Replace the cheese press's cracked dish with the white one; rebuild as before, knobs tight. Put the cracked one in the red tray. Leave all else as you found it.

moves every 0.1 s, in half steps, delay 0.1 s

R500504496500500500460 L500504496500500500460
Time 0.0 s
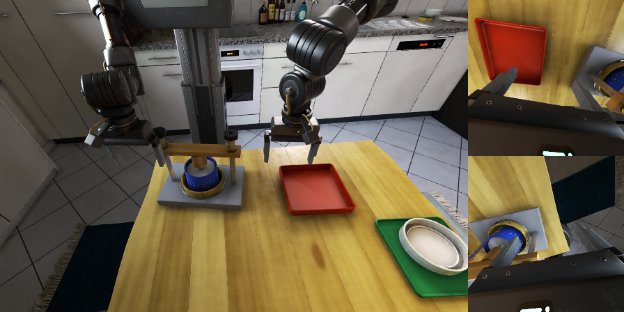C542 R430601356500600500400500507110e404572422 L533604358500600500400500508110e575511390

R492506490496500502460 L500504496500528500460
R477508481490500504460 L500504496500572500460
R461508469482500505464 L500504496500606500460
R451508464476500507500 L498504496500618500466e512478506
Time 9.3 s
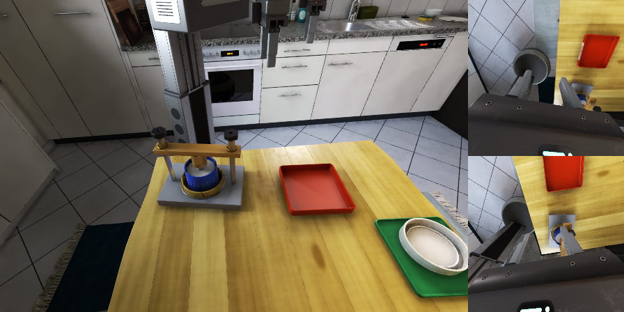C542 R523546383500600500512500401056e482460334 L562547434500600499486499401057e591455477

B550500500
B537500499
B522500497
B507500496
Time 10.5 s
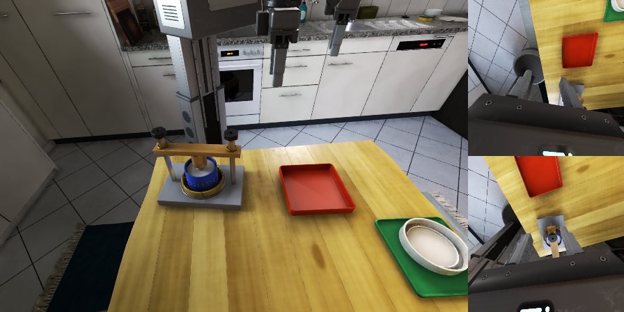C542 R517547363500600501494501400056e478460326 L565547406500600500468500405057e605456451

R504502499 L504504499500502500500 B500500423
R501504490500502500500 B500500418
B500500415
L495502494 B500500415
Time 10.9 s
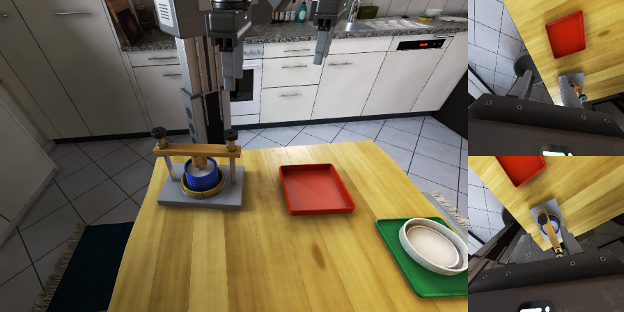C542 R490547356500600500468500405056e439460331 L547547387500600500445500417057e596456417

B500500414
B500500415
B500500418
R502504494 L502504494 B500500421
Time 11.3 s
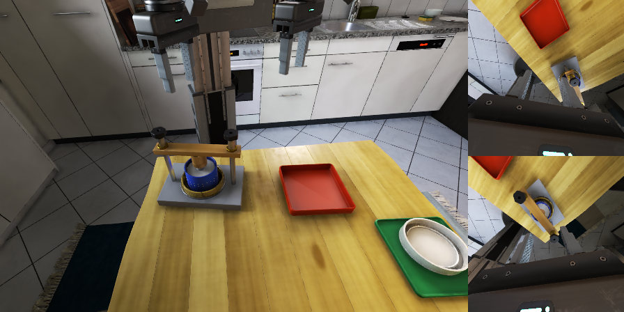C542 R466546358500600500449500414056e414460341 L528547375500600500428500430057e584456396

B500500426
B500500431
R502502498 B500500439
B500500447
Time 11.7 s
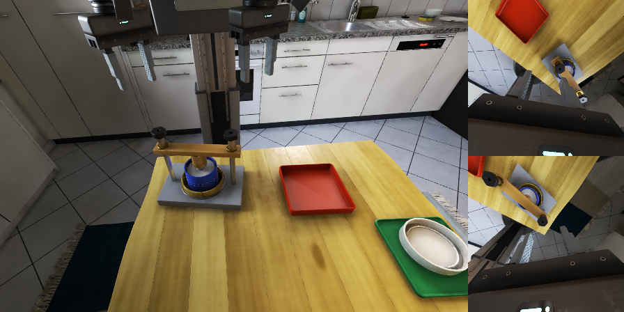C542 R441547363500600500431500428056e384460362 L505547365500600500414500448057e562456372

B502500455
R507502495 B502499463
L503504492 B502499473
B500499484
